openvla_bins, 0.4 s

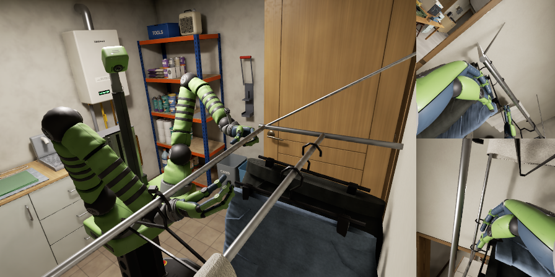R 45 122 669, 80 -59 13, 37 31 -88, 26, tips 15 21 147, 23 61 143, 6 62 144. L 112 12 888, -33 39 -86, -93 -1 35, 26, tips 15 -20 147, 23 -61 143, 6 -62 143. Camera 1723, -8 -93 -37

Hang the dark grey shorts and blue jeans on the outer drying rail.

188 141 85 129 129 127 56 128 128 128 128 128 128 128 128 128 173 144 108 83 118 155 57 128 128 128 128 128 128 128 128 128
